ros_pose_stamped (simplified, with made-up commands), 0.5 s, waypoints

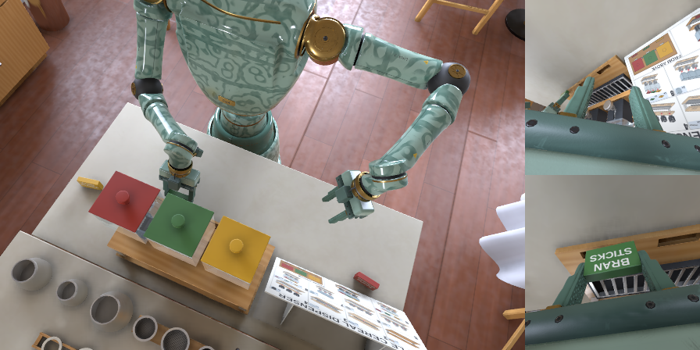R 471 -18 74, 34 1 -94, -6 100 -1, 69. L 396 417 259, 23 -34 -91, 82 57 0, 50. Base. Camera 793 318 1153, -42 -10 -90, -38 92 7
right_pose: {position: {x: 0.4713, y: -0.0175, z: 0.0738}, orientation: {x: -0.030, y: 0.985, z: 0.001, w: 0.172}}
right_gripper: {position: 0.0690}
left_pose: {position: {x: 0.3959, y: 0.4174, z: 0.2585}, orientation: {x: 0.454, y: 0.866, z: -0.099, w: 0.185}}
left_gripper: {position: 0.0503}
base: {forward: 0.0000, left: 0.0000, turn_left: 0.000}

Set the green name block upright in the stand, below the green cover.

right_pose: {position: {x: 0.4976, y: 0.0904, z: 0.0689}, orientation: {x: -0.006, y: 0.985, z: 0.001, w: 0.174}}
right_gripper: {position: 0.0591}
base: {forward: 0.0000, left: -0.0002, turn_left: 0.000}
